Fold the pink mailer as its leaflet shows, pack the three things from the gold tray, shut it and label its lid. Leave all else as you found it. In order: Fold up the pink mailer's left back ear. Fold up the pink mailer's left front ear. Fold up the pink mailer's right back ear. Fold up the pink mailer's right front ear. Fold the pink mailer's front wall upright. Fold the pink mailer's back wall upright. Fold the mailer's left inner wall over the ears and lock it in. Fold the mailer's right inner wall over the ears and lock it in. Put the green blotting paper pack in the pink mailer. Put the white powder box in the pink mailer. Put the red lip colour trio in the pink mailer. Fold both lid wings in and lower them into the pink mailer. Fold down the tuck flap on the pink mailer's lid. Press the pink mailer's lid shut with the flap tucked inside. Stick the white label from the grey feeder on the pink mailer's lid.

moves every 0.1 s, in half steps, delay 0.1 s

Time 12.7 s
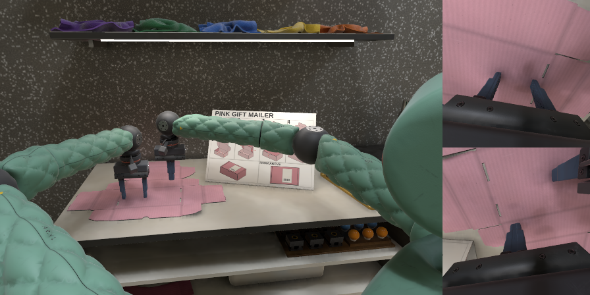C519 R449619498500600500401500487012e571569457 L417626479500600500401500487050e397561353

R505508427499500502540e506516505 L427478543502500501478
R503528438e502526504 L420494556
R502538450500500500503e496530502 L415502560499500502483
R502542470e490534500 L421510554
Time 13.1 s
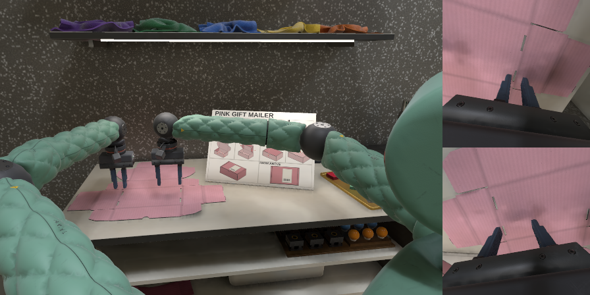C519 R450622483500600500401500487065e575570458 L401623489501600500401501487012e404563363

R501540486e484534498 L427512546502500501495
R502530494e487528498 L443516528
R502520497 L462520512
R502514497 L483512503
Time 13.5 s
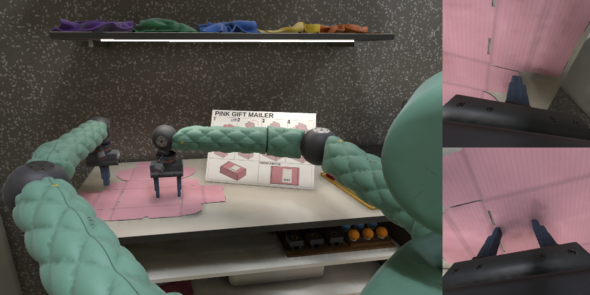C519 R449629481500600501401500487064e575573459 L386626498501600500401501487000e412568373

L496506499500500503500
hold
hold
R504518498 L498496503500502500500
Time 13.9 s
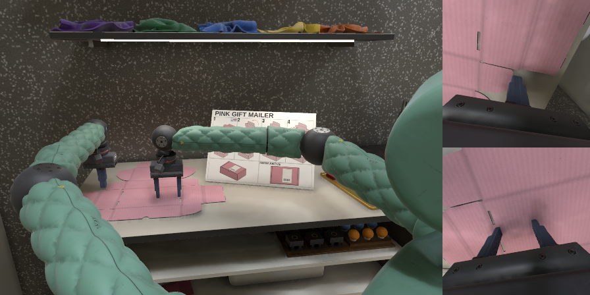C519 R449629481500600501401500487064e575573459 L384628498500600500401500487000e412569373

R504522498 L493496507
R504524498 L498506506500502500500
L506516502
L510514500
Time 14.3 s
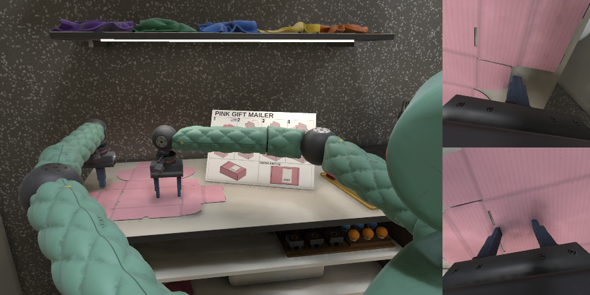C519 R449629481500600501401500487064e575573459 L383629500500600500401500488000e414571376

L514504501
L516502499
hold
L508502499500500500500
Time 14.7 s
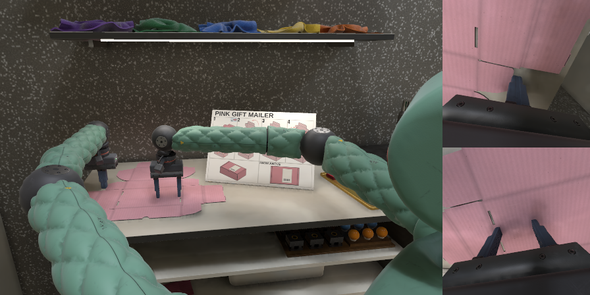C519 R449629481500600501401500487064e575573459 L384630500500600500401500488000e414571376

hold
hold
L510494500
L513486499
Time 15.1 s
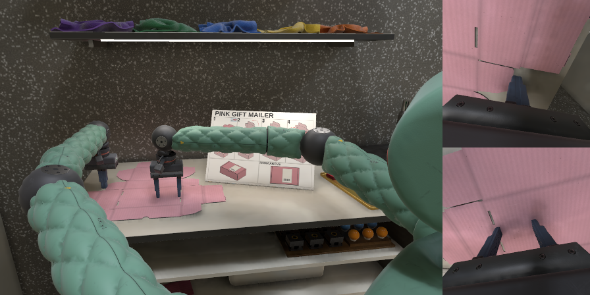C519 R449629481500600501401500487064e575573459 L384630500499600500401499488000e414571376

L514476501
L514474501
L513482499
L511490498
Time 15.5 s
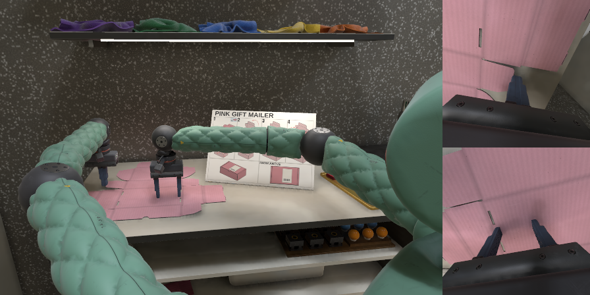C519 R449629481500600501401500487064e575573459 L385627500499600500401499488000e414569376

hold
hold
L514488501502502487500
L520478500503502475500
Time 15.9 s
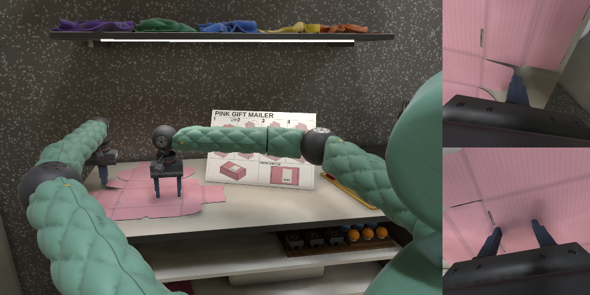C519 R449629481500600501401500487064e575573459 L385626500499600500401499488000e414569375

L527474500504500471500
L536472501502500470500
L548472502501500474500
L561476504501502481500e530508527
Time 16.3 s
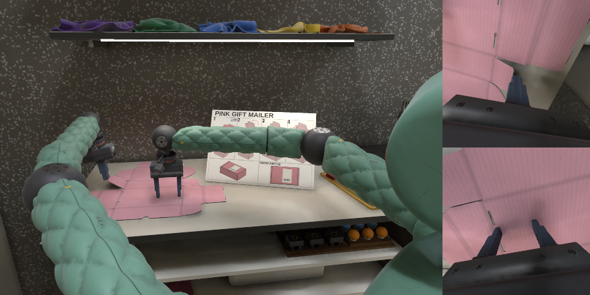C519 R449629481500600501401500487064e575573459 L388620500518598502402518488000e416571377

L567486506501500496500
L569492507499500512500
L567506506497500525500
L561520504498500530500
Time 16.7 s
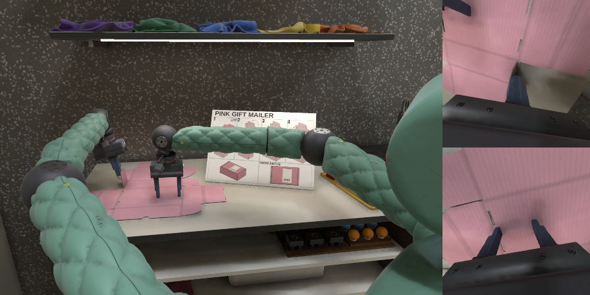C519 R449629481500600501401500487064e575574458 L402617502521598502403521489000e415568376

L549530503497500528500
L533534502498500520500e524504525
L522530501
L513520499499500502500
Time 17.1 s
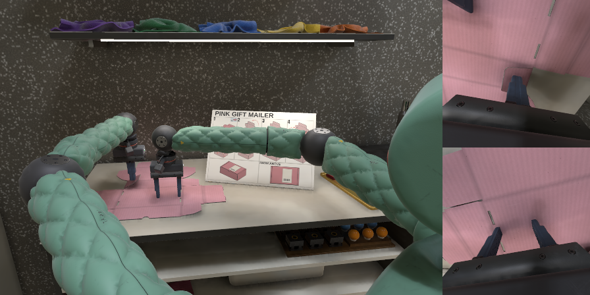C519 R449629481500600501401500487064e575574458 L412624503501600500401501489000e415565376

L506516499
L503510500
hold
L502496497
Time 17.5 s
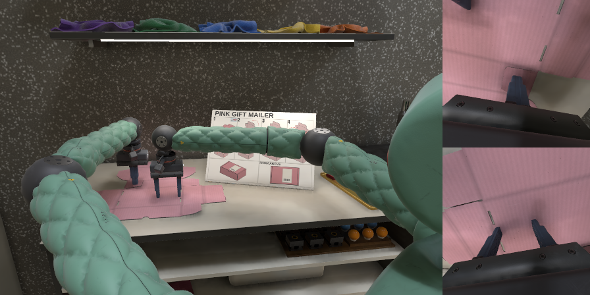C519 R449629481500600501401500487064e574574458 L413627503500600500401500489000e416566376

L502474487
L503448472
L489440453
L476452438e464480457
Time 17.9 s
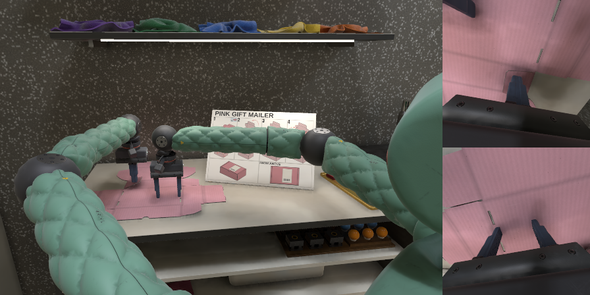C519 R449629481500600501401500487064e574574458 L413620499500600500401500489000e410562370

L459476426e455488446
L449496417500500500500e447502437
L442506409e443510429
L444506410e449512431
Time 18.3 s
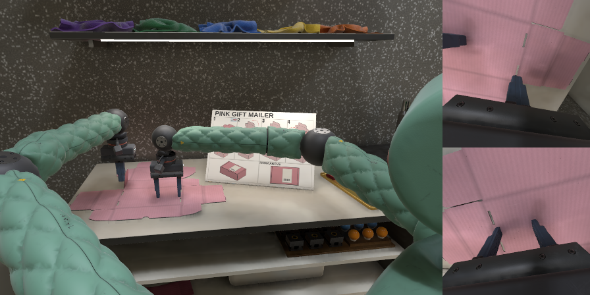C519 R449629481500600501401500487064e574574458 L405617485500600500401500488000e400558357

L450510412e454512430
L454516410
L463524412
L474534417
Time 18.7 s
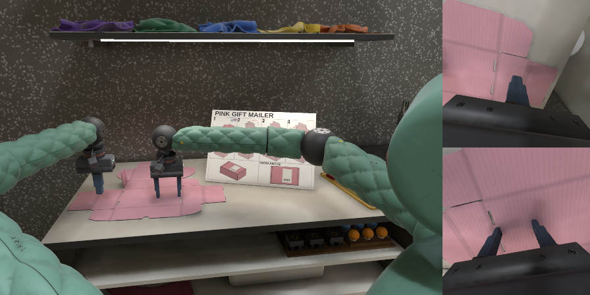C519 R449629481500600501401500487064e575574459 L393619465500600501401500489000e388559338

L486534438
L495530459
L502526480e497512498
L505522494
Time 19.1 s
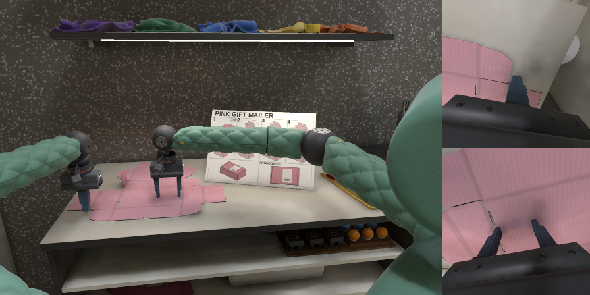C519 R449629481500600501401500487064e575574459 L389628451500600500401500489000e381563324

L509512501
L510502503
L513504502
L516504502
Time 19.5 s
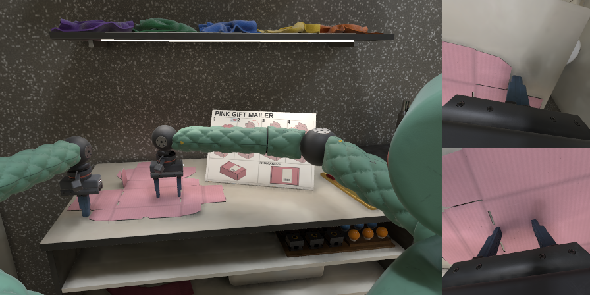C519 R449629481500600501401500487064e575574459 L389630450500600500401500488000e381563324

hold
hold
hold
L510494500
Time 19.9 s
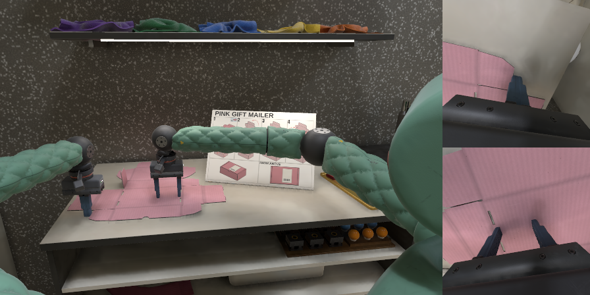C519 R449629481500600501401500487064e575574459 L390630450499600500401499488000e381563324

L512486501
L513478502500500497500
L516472502502500494500
L518472503503500485500
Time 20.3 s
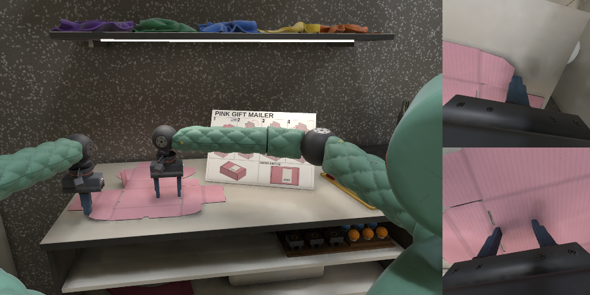C519 R449629481500600501401500487064e575574459 L391627450500600500401500488000e381563324

L518472503504500478500
L525472503503500475500
L534470505503500472500
L547472507503500475500e503514517
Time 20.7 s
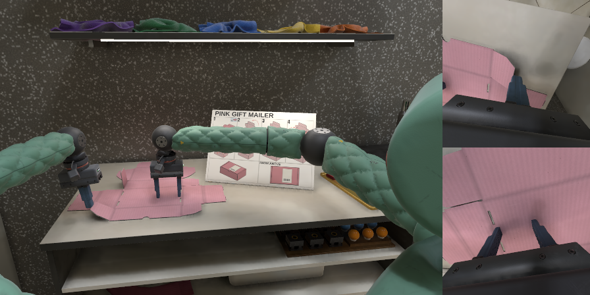C519 R449629481500600501401500487064e575574459 L394620450517598502402517488000e380564323

L560476509502500480500e506504519
L569488510501500496500
L567494509499500512500
L564508507498500523500
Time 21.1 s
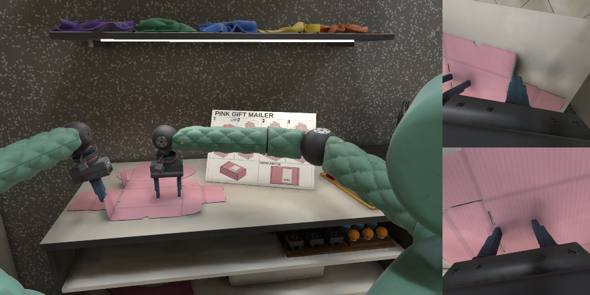C519 R449629481500600501401500487064e575574459 L408617453520598502403521489000e382562325

L560520506496500529500
L549530503497500528500e520488541
L536534504498500520500e518494537
L519530501497500510500e512504528
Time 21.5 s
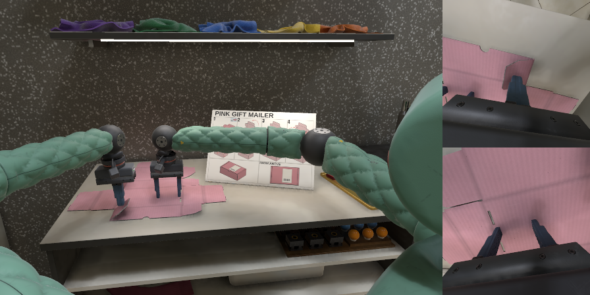C519 R449629481500600501401500487064e575574459 L418624454501600500401501488000e385559331

L512522501
L506516499
R502522497 L504510498
R502510497 L503504500
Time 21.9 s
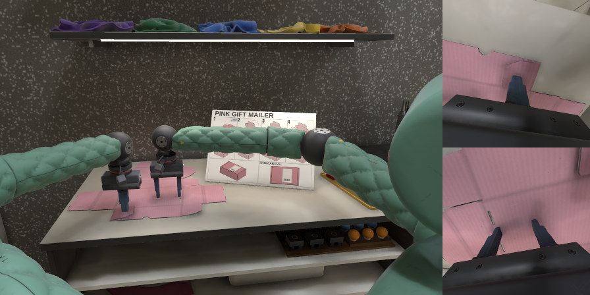C519 R449629481500600501401500487064e575574459 L419627454500600500401500488000e385559332

R502496497 L503496500
R502484497 L503472510
R506472499499500502497 L502448521500500500517
R526464511 L501444536
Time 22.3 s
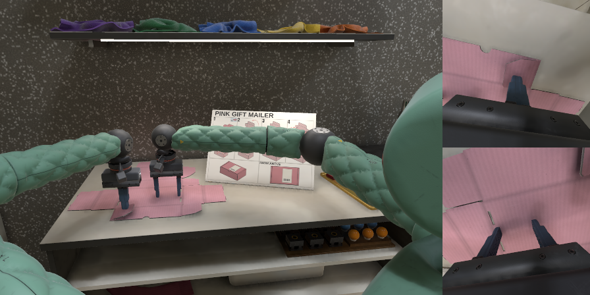C519 R449627481500600500401500487064e575572459 L419622457500600499401500488000e386558334

R545464527500500500479 L504458550502500501540e531490557
R558476546 L506484566502500501529e537504571
R564490561500502500478 L503510574500500500525e542520582
R565502571 L501530567500500500500e539528575
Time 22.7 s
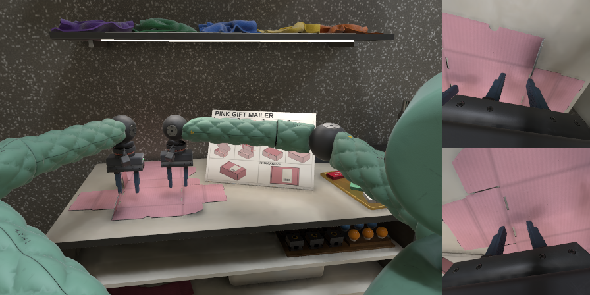C519 R461622490500600500401500487023e585570461 L419619470500600499401500488062e393556346

R563506573500502500484 L500536552
R563510567 L502538528
R558514556500500500495 L503538510
R548518537 L503530500
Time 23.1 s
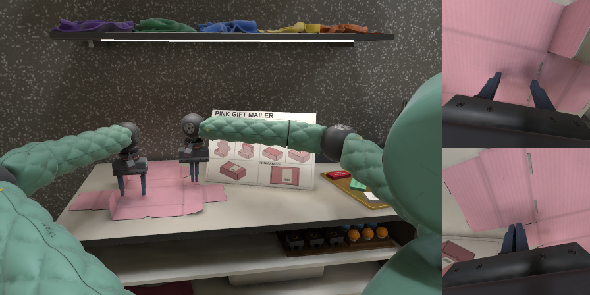C519 R472624504500600500401500488000e592572463 L419627478500600499401500488062e396560352

R536520521 L502522497502500501503
R520514507
hold
L503514500
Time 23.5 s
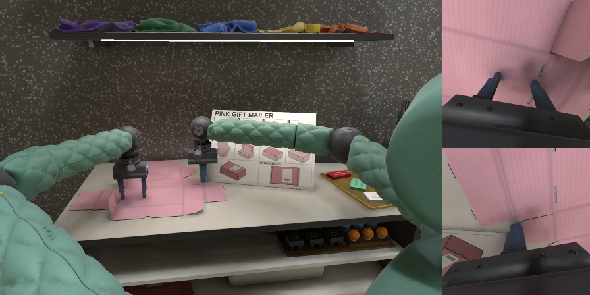C519 R479627508500600500401500488000e598574464 L419629478500600501401500488064e396562352

hold
hold
hold
hold
L504514488
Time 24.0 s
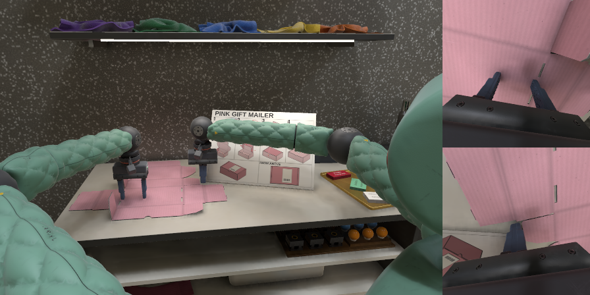C519 R479628508500600500401500488000e598575464 L419629478500600500401500488064e396562353

L504514478
L501514471e495508496
L499514470
L501514478
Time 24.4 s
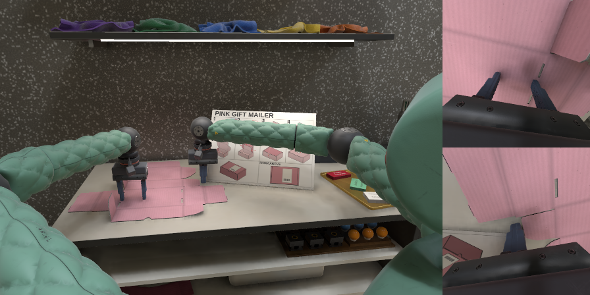C519 R479628508500600500401500488000e598575464 L419629475500600501401500488065e395561350

L499514487
hold
hold
R502508497 L501518496
R503518492502498501500 L502522497
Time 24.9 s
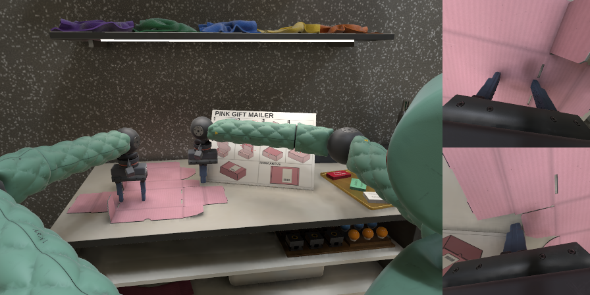C519 R479628508500600500401500488000e598575464 L419629473500600501401500488065e394561349

R499514494 L504524498
R495506496
R488506496
R486506495
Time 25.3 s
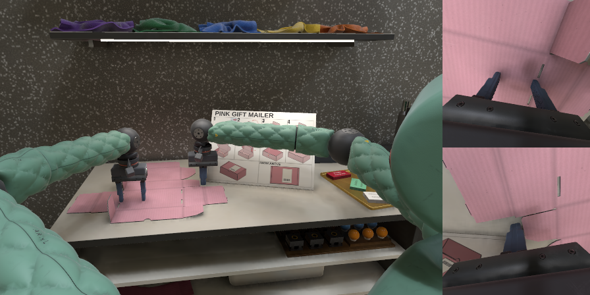C519 R479630508500600501401500487000e597576464 L419629473500600501401500488065e394561349

R488504496
R492502497
R492496497
R492488497
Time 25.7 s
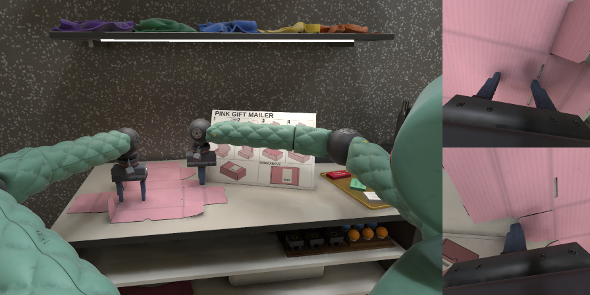C519 R478630507500600500401500487000e596576464 L419629473500600501401500488065e394562349

R491478496e482496497
R489472495500498507500e490492497
R486472495498498516500
R485474494496500522500
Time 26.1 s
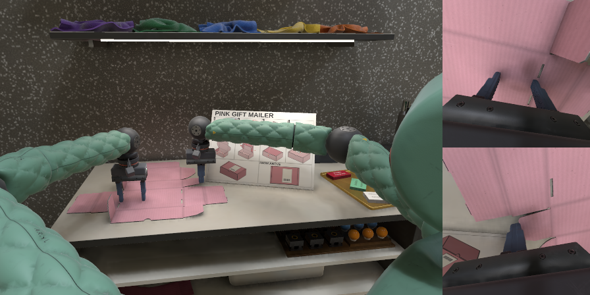C519 R477626507499600500401499487000e596573463 L419629473500600500401500488065e394561349

R477470494496500526500
R470470493496500529500
R457472491496500526500
R445476487497500518500
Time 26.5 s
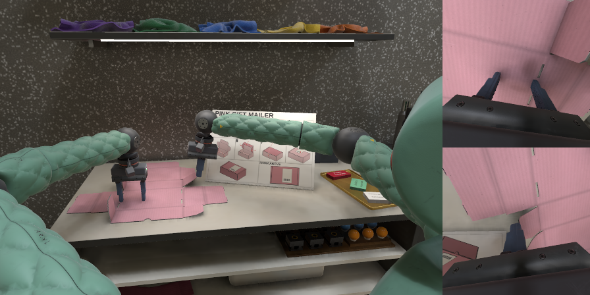C519 R474620507482598498403482487000e602575464 L419629473500600501401500488065e394562349

R437486489499500504500
R435492488503500490500
R437508489505500476500
R441520490505500469500
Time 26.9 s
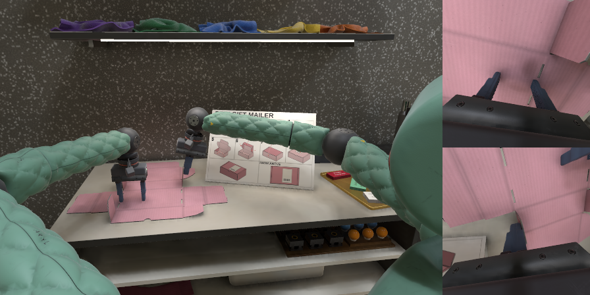C519 R460617505479598497403479487000e591574463 L419629473500600501401500488065e394562349

R454530492503500472500
R470532493504500481500
R486530499503500490500
R494524501
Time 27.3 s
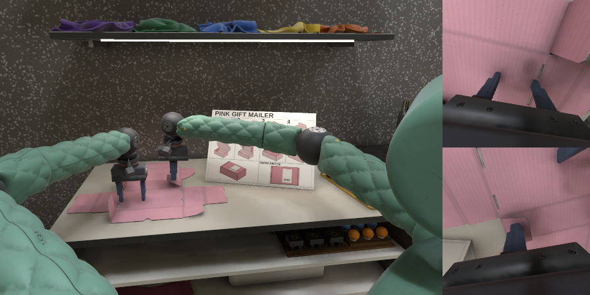C519 R450624503498600500401498487000e569573456 L419629473500600501401500488065e394561349

R498516499
R500510497
hold
R501498496
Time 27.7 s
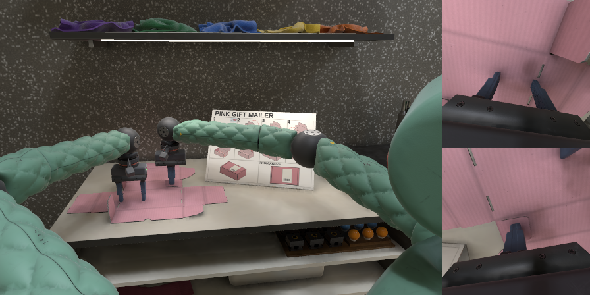C519 R449627504500600500401500487000e567574456 L419629473500600501401500488065e394561349

R503474485
R507450473
R524442460
R542452449
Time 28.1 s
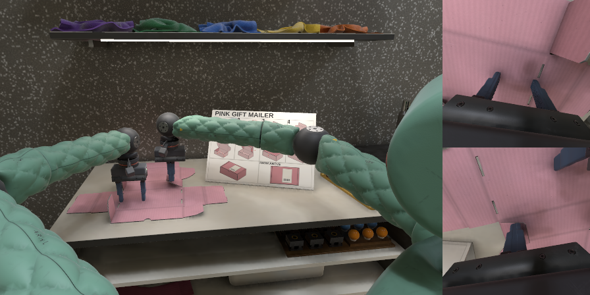C519 R449621500500600500401500487000e568572456 L419629473500600501401500488065e394561349

R562476441
R577496435
R582504434
R582506431e582504517
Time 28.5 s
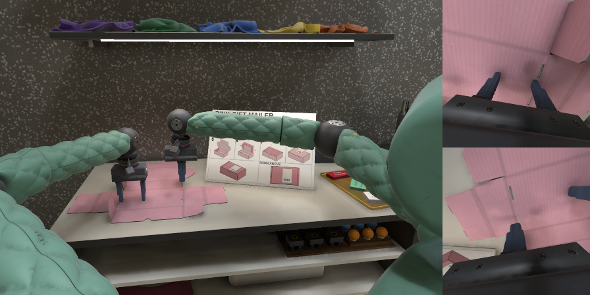C519 R466617484499600501401500487000e591568462 L419629473500600501401500488065e394562349

R576512429e575504512
R571518428
R564530425
R550536427
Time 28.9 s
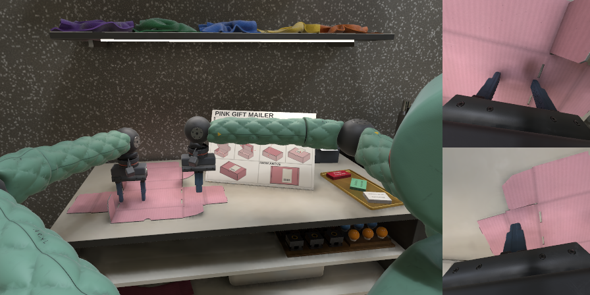C519 R479620471499600501401499487000e604568464 L419629473500600501401500488065e394561349

R533534445
R518530461
R507524480
R499516492
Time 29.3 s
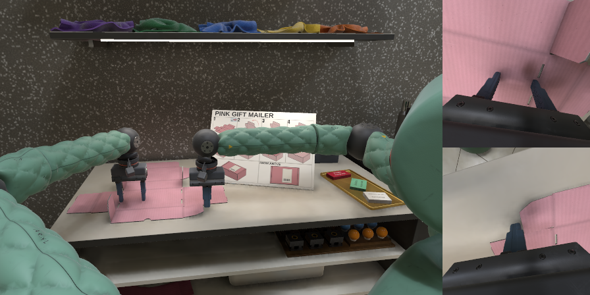C519 R485628460499600500401499487000e612572465 L419629473500600501401500488065e394561349

R492506497
R490500497
R493498500
R496498499
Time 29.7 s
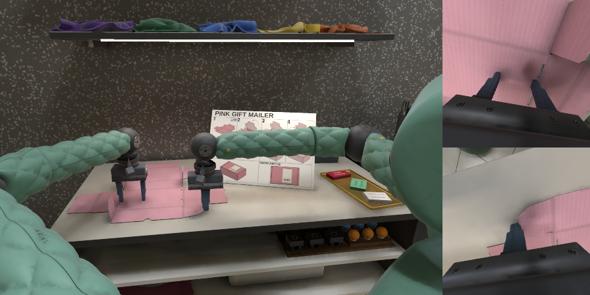C519 R484629459500600500401500487000e610573465 L419629473500600501401500488065e394561349

hold
hold
R496494499
R493488500
R491482499499500504500
